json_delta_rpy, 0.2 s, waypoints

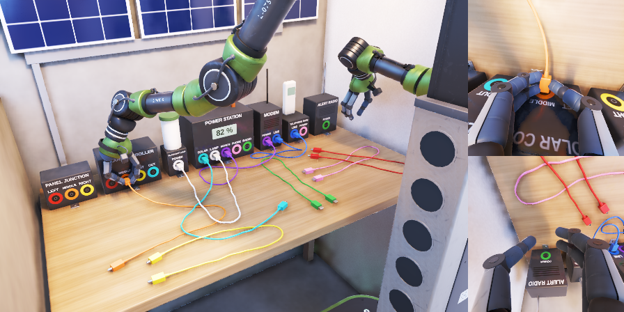R 416 -243 135, 17 0 -98, 0 100 0, 31, tips 0 -24 145, 12 23 146, -12 23 147. L 551 542 45, 8 -11 -99, 0 99 -11, 10, tips 0 12 143, 12 -14 146, -12 -15 146. Base. Camera -450 679 584, 80 -40 -45, -47 -88 -4

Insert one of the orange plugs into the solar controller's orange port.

{"right": {"position": {"x": 0.8, "y": 0.1, "z": -0.3}, "rotation": {"roll": 0.0, "pitch": 0.1, "yaw": 0.0}, "thumb": {"thumb_x": 0.0, "thumb_y": -0.3, "thumb_z": -0.3}, "middle": {"middle_x": 0.0, "middle_y": 0.1, "middle_z": -0.1}}, "left": {"position": {"x": 18.6, "y": 0.2, "z": 2.8}, "rotation": {"roll": 0.2, "pitch": -1.0, "yaw": 0.1}, "grip": 0.00, "thumb": {"thumb_x": 0.0, "thumb_y": -36.4, "thumb_z": -26.5}, "index": {"index_x": 0.0, "index_y": 33.5, "index_z": -19.1}, "middle": {"middle_x": 0.0, "middle_y": 33.3, "middle_z": -19.0}}, "base": {"forward": 0.2, "left": 0.0, "turn_left": 0.0}}
